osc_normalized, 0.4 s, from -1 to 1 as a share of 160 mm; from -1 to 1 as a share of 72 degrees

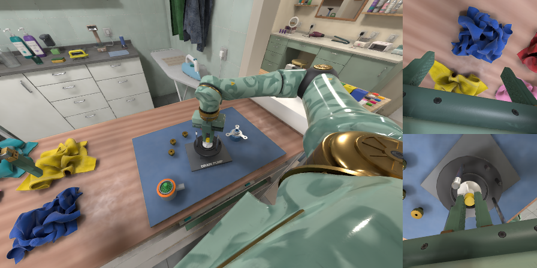R 397 -306 110, 0 -1 -100, -80 -60 0, 16. L 525 222 206, 0 0 -100, 0 100 0, 110. Base. Head -40 46. Camera 132 -51 515, 54 -44 -72, -64 -77 0

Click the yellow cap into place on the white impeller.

[-0.003, -0.003, -0.068, 0.004, 0.001, -0.001, 1.00, 0.000, 0.000, 0.000, 0.000, 0.000, 0.000, -1.00, 0.000, 0.000, 0.000, 0.000, 0.000]
